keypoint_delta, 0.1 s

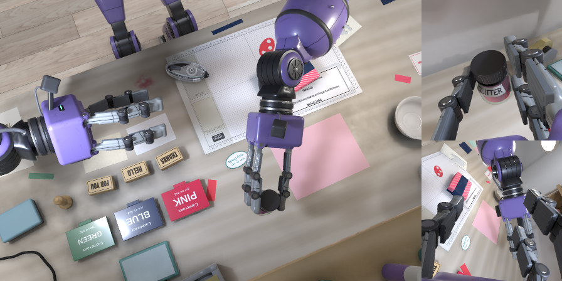R -113 632 231, 89 26 37, 45 -56 -70, 74. L 109 737 82, -9 34 -93, -98 -17 3, 44. Camera 1651, 0 97 26, 100 0 0

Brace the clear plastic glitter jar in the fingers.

R504516494515448508497468496 L487454530521490493493500501
